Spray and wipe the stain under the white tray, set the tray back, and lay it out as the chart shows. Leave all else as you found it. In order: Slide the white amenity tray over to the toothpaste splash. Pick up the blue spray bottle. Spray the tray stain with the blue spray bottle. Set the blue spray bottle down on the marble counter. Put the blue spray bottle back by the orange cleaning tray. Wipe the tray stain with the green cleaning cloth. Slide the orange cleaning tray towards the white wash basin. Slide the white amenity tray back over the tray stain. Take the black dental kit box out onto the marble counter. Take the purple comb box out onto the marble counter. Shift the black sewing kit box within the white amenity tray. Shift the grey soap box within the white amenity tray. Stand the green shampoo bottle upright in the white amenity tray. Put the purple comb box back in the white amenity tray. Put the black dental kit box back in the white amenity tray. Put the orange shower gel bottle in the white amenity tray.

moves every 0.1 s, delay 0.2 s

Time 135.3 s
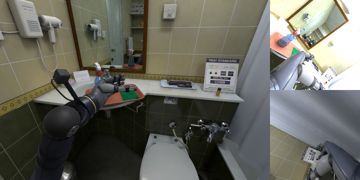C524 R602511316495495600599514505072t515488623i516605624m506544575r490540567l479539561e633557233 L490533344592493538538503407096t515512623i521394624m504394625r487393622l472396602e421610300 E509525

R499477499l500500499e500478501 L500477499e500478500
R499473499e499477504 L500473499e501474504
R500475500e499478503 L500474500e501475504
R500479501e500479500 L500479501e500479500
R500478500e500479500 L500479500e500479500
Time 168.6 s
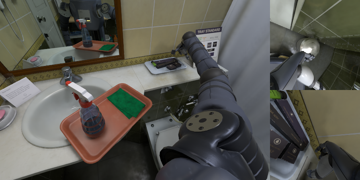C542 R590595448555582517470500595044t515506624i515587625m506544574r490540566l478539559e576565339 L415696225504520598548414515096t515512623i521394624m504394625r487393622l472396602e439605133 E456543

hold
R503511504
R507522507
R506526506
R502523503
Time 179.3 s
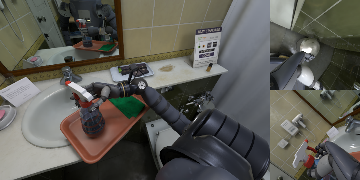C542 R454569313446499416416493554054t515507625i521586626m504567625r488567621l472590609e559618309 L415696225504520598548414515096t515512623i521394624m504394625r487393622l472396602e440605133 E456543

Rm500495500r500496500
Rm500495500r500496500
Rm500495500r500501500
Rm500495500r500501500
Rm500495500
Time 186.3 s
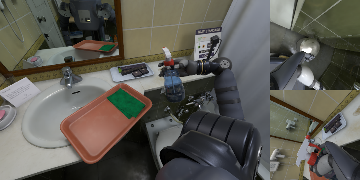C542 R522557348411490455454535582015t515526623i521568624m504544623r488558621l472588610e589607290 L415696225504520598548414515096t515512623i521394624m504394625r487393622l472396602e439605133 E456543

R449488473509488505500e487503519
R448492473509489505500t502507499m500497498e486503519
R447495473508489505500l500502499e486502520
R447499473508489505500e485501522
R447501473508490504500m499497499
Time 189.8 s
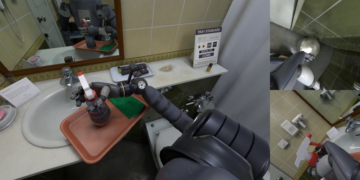C542 R454569313446499416416493554067t515503625i521594625m503575627r488580622l472599605e561616311 L415696225504520598548414515096t515512623i521394624m504394625r487393622l472396602e439605133 E456543

Rt500506500i500498501m501508499l500502499
Rt500510502i500493502m501496499r500499500l500497502
Rr500496500l500490505
R500500501i500494501m500493500r500495500l500487506
R505500509
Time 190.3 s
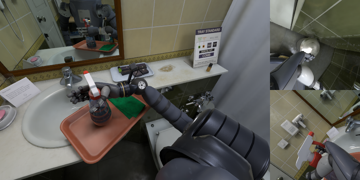C542 R454569313446499416416493554077t515501625i521599626m504587625r488590622l472600605e561616311 L415696225504520598548414515096t515512623i521394624m504394625r487393622l472396602e439605133 E456543

R512501519t501505500i500496500m500498500
R519502529502500499500t501506500
R523502536506499497500t501507500i500496500m500498499r500499500l500499500
R523505535516498493500t500507500i500495501m500497500r500498500l500497500
R520508529527497490500t500507500i500495501m500496500r500497500l500497500
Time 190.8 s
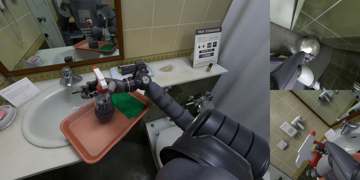C542 R461570324446503416416493553068t516506625i521594626m504584625r488588621l472590609e564613313 L415696225504520598548414515096t515512623i521394624m504394625r487393622l472396602e439605133 E456543

R516511522533496487500t500508499i500494500m500495500r500496500l500497500
R513513517535496486500t499509500i500494500l500498500
R511514515536496486500t496510499i500494499m500496499r500497500l500498500
R511515514537495486500t494514498i500493499m500494499r500495500l500495500
R511516514537495486500t493515498i500493500m500494500r500495500l500495500
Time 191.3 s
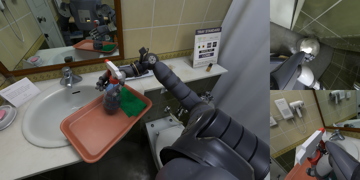C542 R471578337460561432410486541056t520511625i521586626m504578625r488583621l472585609e570596328 L415696225504520598548414515096t515512623i521394624m504394625r487393622l472396602e439605133 E456543

R510519514537496486500t487516498i501496500m500494500r500497500
R510524513536496485500t491515499i500497500
R511528513535496485500t490508500i500502500m499495500r499498500
R508525512528497489500t491499500i500507500m499498500r500499500
R505513506520497493500t496494500i500509500m499501500r501500500l501498500
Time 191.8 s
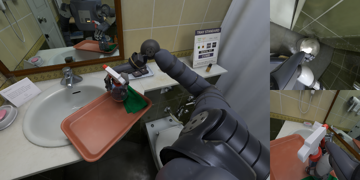C542 R478587346487598485404491525050t520513625i521580626m505576625r487585622l471583609e576581334 L415696225504520598548414515096t515512623i521394624m504394625r487393622l472396602e439605133 E456543

R503504501511498496500r501500500
Rt497497500
Rt498500500r499500500l501498500
R500500500500500500500t499504500i500499500m500499500
Rt499510500i500496500m500498500r499499500
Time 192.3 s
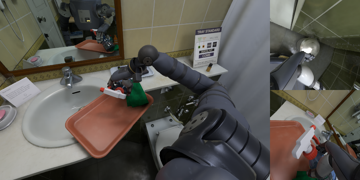C542 R480590348494600503403494521061t516507625i521589626m504576625r488584622l472582609e577579334 L415696225504520598548414515096t515512623i521394624m504394625r487393622l472396602e439605133 E456543

Rt500516499i500493500m500496499r500498500
hold
Rt499510499i500496500m500495499l501497501
R500500500t498505499i500499499r500499500
Rt497502500i500501500m500495500l502497501
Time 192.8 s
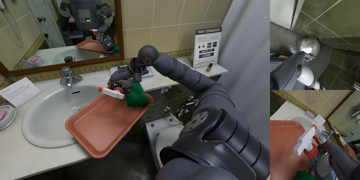C542 R480590348494600504402494521051t517513625i521582626m504576625r487584622l471583609e577579334 L415696225504520598548414515096t515512623i521394624m504394625r487393622l472396602e439605133 E456543

R504502504t497501500i500503500m500496500l502499500
R510505511t497501500
R517508519i500502500l501500500
R521510524t498502500m500498499e517501487
R523512526t499502500i500501500
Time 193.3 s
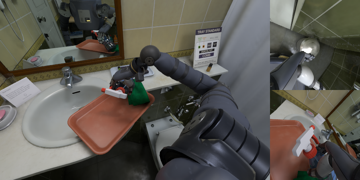C542 R484592352494600504402493521055t516509625i521584626m504575626r487584622l472583609e582577331 L415696225504520598548414515096t515512623i521394624m504394625r487393622l472396602e439605133 E456543

R523513526500500500500i500501500l500499500
R519514522t500502500r500501500l500499500
R514516516i500501500m500499500r501500500
R507516509
R502516504
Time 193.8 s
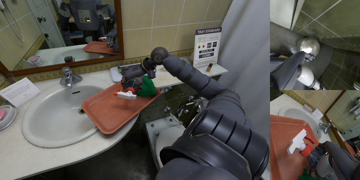C542 R494600364493600503402493521056t516509625i521585626m504575626r487584622l473584609e586582324 L415696225504520598548414515096t515512623i521394624m504394625r487393622l472396602e439605133 E456543

R500511501t499501500l500498500
Rr499500500
R500500500m501498499
Rl500498500
hold
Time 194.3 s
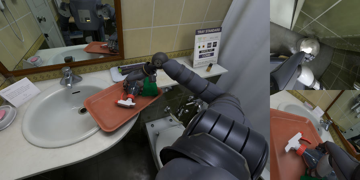C542 R495605365494600504402493521056t516509625i521586626m504575626r487584622l473582609e586585323 L415696225504520598548414515096t515512623i521394624m504394625r487393622l472396602e439605133 E456543

R500501500
R500503500
R499505500l500498501
R499506500
R500506500t500513499i500495500m500497499r500498500
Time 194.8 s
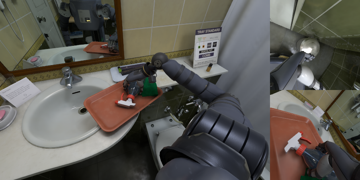C542 R495606365494600504402493521056t515509625i521586626m504574625r487584622l473581609e586585323 L415696225504520598548414515096t515512623i521394624m504394625r487393622l472396602e439605133 E456543

R500508500t502529495i500486499m500493498r500496500
Rt504545488i500478497m500488497r501494499
Rt505545485i499477495m500486496r501494499
Rt504542486i499481496m500483496r500494499
Rt504541485i499481495m500482495r500495500
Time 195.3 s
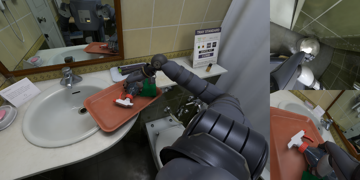C542 R495607365495600504402494521039t516520623i521575625m504572625r488578621l472582609e586585323 L415696225504520598548414515096t515512623i521394624m504394625r487393622l472396602e439605134 E456543

Rt504541485i500481496r500495500
Rt504542484i500479495m501482494r500495500
Rr500495499
R499498501
R499485500
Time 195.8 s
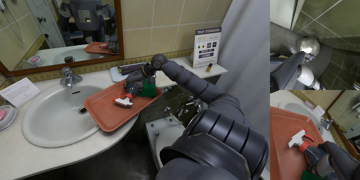C542 R495606365495600504402494521037t516520623i521574624m503570626r488576621l471582609e586585323 L415696225504520598548414515096t515512623i521394624m504394625r487393622l472396602e439605133 E456543

R500467501
R501453500t501535489i499484497m501484495r500496500l501499500
R506450502501503502500t501530492i499486498m501486496r500497500
R514453507502507502500
R527462514504513504500r500496499
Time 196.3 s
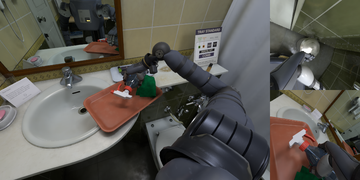C542 R496589366493600504403492523037t518520623i521575624m503570626r488576621l471582609e586577327 L415696225504520598548414515096t515512623i521394624m504394625r487393622l472396602e439605133 E456543

R540474520506520506500
R550487524507525507500t501535489i500483497m501484495l501498500
R554496527507527507500t501539486i500480496m501483494r500495499
R555500528507528506500t502543484i500478495m501482494l501498500
R555501528507528506500m501482493l501498500
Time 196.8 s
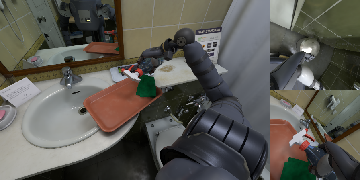C542 R518577377486597519420478555037t518520623i521575625m504570627r487575621l472581609e587590318 L415696225504520598548414515096t515512623i521394624m504394625r487393622l472396602e439605133 E456543

R555501528508528506500t502542484
R554501528508528506500i499479495l501497500
R554501528508528507500
R553502529508528507500
R547508531508526506500
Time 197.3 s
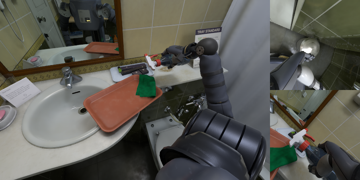C542 R548577392488591539461460583036t518521623i521575624m504570627r487575621l472580609e584603307 L415696225504520598548414515096t515512623i521394624m504394625r487393622l472396602e439605133 E456543

R539516534507522504500
R524526536505516503500
R507534534503509501500
R496538532501504500500
R491538530
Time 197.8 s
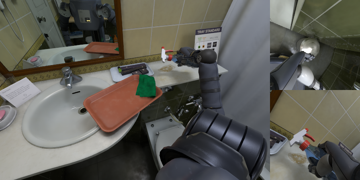C542 R565588411495586550495450586036t519521623i521575624m504570627r487575621l472580609e577610305 L415696225504520598548414515096t515512623i521394624m504394625r487393622l472396602e439605133 E456543

R490532526501500499500
R491525521
R492518517t500542484r501495499l501497500
R493513515
R495508511t499538487i499481496m501483494
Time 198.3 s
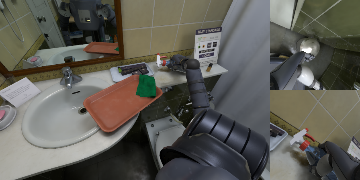C542 R562604424496586550496450586036t519521623i521575624m504570627r487575621l472580609e572611309 L415696225504520598548414515096t515512623i521394624m504394625r487393622l472396602e439605133 E456543

R498504505t498531491i500485497m501486494r500497500
Rt498530492i500485498m501486495
Rt499532490i500484497
Rt499537487i499481496m501484494r500495499
R500504500t500542484i499478495m501482493l500496501
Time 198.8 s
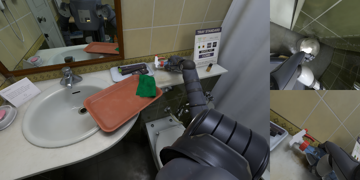C542 R561605427497586551496449586036t518521623i521575625m504569627r488575621l472580609e571611311 L415696225504520598548414515096t515512623i521394624m504394625r487393622l472396602e439605133 E456543

R500507500r500494499
R504508502
R509509505l501497500
R519509513
R529509522
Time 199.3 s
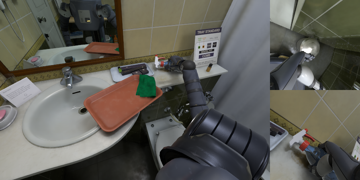C542 R562605428497586551496449586035t518522623i521575624m503569627r488574621l471580609e572611311 L416696225504520598548414515096t515512623i521394624m504394625r487393622l472396602e439605134 E456543

R522508529
R503509533t499540485l501496500
R481509526
R465509512
R457509498
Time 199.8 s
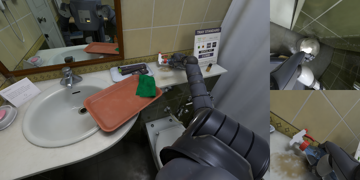C542 R566606441497586551496449586035t516522623i521575624m503569627r488574621l471581609e572603321 L415696225504520598548414515096t515512623i521394624m504394625r487393622l472396602e439605134 E456543

R455509487
R460509478 L500500500
R470508469
R494508470
R521509478t503539485m501482492l502493501
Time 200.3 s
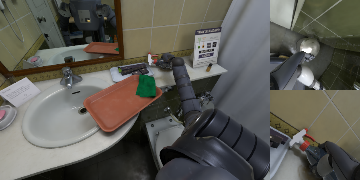C542 R547606432497586552496448585034t516523623i521575624m503569627r488575622l471582609e563611316 L415696225504520598548414515096t515512623i521394624m504394625r487393622l472396602e439605133 E456543

R539508491
R545508503
R545508515i499477495r500495499l501496500
R541508523 L500500502
R525508529
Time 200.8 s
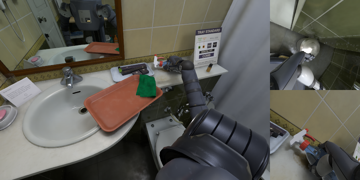C542 R564606429496586551496449586034t519523623i521575624m503568626r488573621l471579609e573609312 L415696225504520598548414515096t515512623i521394624m504394625r487393622l472396602e439605134 E456543

R502508533
R479509526 L500500500
R463509511 L500500500
R456509497
R454509487
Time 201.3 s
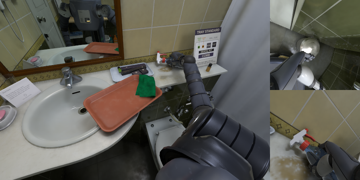C542 R562606441497586551496449586034t516523622i521575624m502568626r487573621l471580609e570603321 L415696225504520598548414515096t515512623i521394624m504394625r487393622l472396602e439605133 E456543

R460509478 L500500500
R472509469
R496509470
R523508478
R540509492
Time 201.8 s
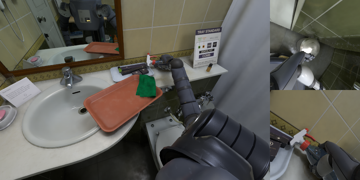C542 R547606429497585552496448585033t517524622i521575624m502568626r487573621l471580609e565613314 L416696225504520598548414515096t515512623i521394624m504394625r487393622l472396602e439605133 E456543

R545509505
R544508515 L500499502
R541509524
R529506526t498538486r501495499l501496500
R512502523
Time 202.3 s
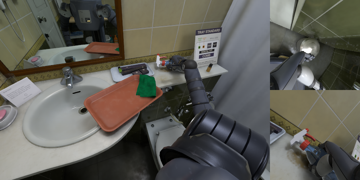C542 R568606432496586551496449586033t519524622i521575624m502568626r487572621l471579609e576606313 L415696225504520598548414515096t515512623i521394624m504394625r487393622l472396602e440605134 E456543

R505494507 L501500500
R509484484
R515475468t498536488i499480496m502485494r500496499l502496500
R517472464t497529492i499483497m502486495r500497499
R516473465t498534489i499481496m502485494r500496499
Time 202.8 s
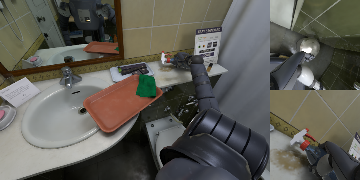C542 R574600430496586551496449586034t518523623i521575624m503568626r488572621l471579609e580604312 L415696225504520598548414515096t515512623i521394624m504394625r487393622l472396602e439605133 E456543

R516473466t499538486i500479495m502484494
R516473465t500541485i500478495
R517473465t500540485r500495499
R514477469i499479495
R511483476
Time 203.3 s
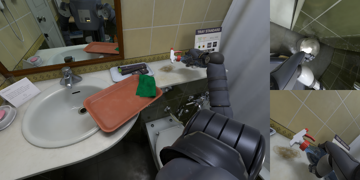C542 R583586411496586551496449586034t517522623i522574624m504567626r488572621l471579609e585605302 L415696225504520598548414515096t515512623i521394624m504394625r487393622l472396602e439605133 E456543

R507490485
hold
hold
R500498500500500501500t499536487i499481496m501485494r500496499
R499495499500499508500t498529492i499485498m501487495r500497499
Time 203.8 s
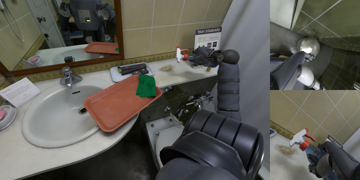C542 R586582404496586551496449586034t517522623i522574624m504567626r488572621l471579609e587605299 L415696225504520598548414515096t515512623i521394624m504394625r487393622l472396602e439605133 E456543

R498492499501498516500t498528493i499486498
R498490500502498523500
R497489500502498528500t498529492
R497488500502497530500
R496489500502497530500
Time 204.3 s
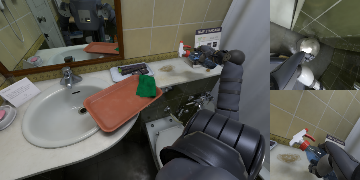C542 R584578404467578553511448585035t517521623i521574624m503567626r487572621l471579609e583607302 L415696225504520598548414515096t515512623i521394624m504394625r487393622l472396602e439605133 E456543

R495492501502497530500
R494496502502497529500
R494500505502497529500
R492504507502497530500
R490507508502497530500
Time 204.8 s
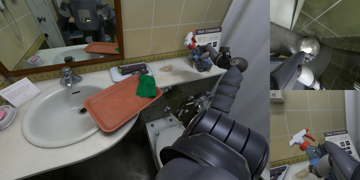C542 R580573405427545552534457584035t517521623i521574624m503567626r487572621l471579609e573612307 L415696225504520598548414515096t515512623i521394624m504394625r487393622l472396602e439605133 E456543

R489510509502497529500
R489512510502498527500
R490513509501498524500
R493513505501498515500
R497512502501499507500
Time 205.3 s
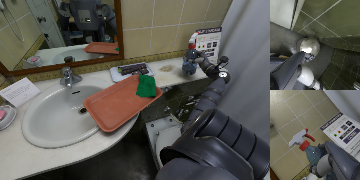C542 R574577410413499549548475584035t517521623i521574624m503567626r487572621l471579609e557617311 L415696225504520598548414515096t515512623i521394624m504394625r487393622l472396602e439605133 E456543

R500508500500500503500t500530492m501488495
R500504500
R500501500
hold
hold
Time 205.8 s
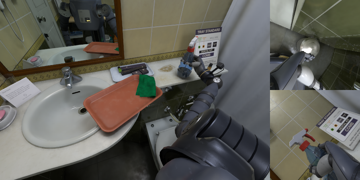C542 R573581411413492549549478584035t517521623i521574624m503568626r487572621l471579609e554618311 L415696225504520598548414515096t515512623i521394624m504394625r487393622l472396602e439605133 E456543

R500500500
R499502500
R499504499
R500504499
R500504500
